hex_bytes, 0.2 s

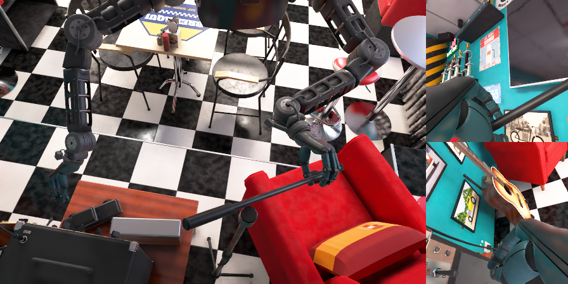R -477 1010 338, 9 52 -85, -86 47 20, 0, tips 14 44 123, 22 52 126, 4 50 126, -13 51 122. L 310 708 299, 3 46 -89, -60 72 35, 18, tips 15 -29 125, 21 -64 125, 4 -60 126, -13 -63 122. Base. Camera 1331, 4 86 50, 100 -5 0

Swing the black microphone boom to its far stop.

800800800800800800FFF800800800800800800800800800800800800800800800800800800E6F8017DB80080082A80080082E801800829801800800800
